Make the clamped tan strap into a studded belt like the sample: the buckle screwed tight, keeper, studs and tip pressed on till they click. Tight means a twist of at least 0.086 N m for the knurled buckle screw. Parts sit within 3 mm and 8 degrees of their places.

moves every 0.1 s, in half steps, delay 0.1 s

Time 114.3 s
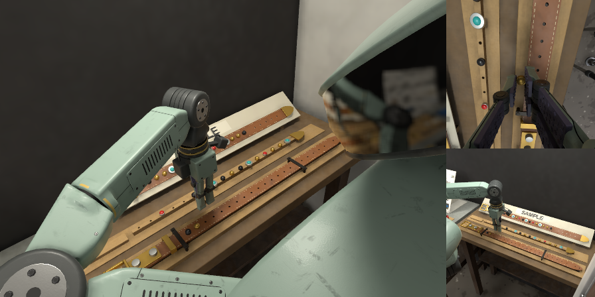C537 R475624371499600501567501426011e443574287

R502520476498488499500
R501514493498492499500
hold
R500500500
hold
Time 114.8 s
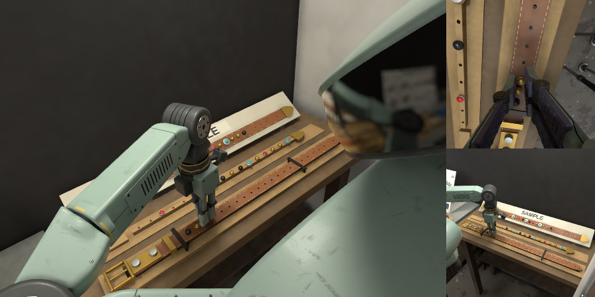C537 R476628365500600500574500432011e443575281

hold
R500504500
R499510502
R499512502
R500510500
R500510500
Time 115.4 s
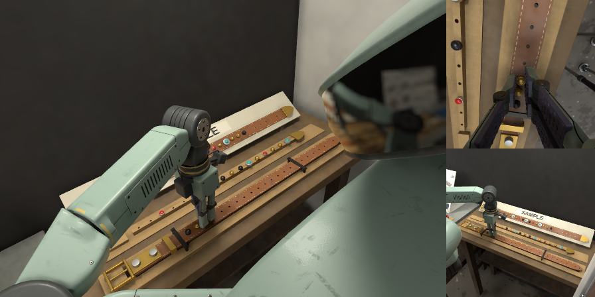C537 R476629365500600500574500432011e443575281

R500510500
R500510500
hold
R500502500
R500498500
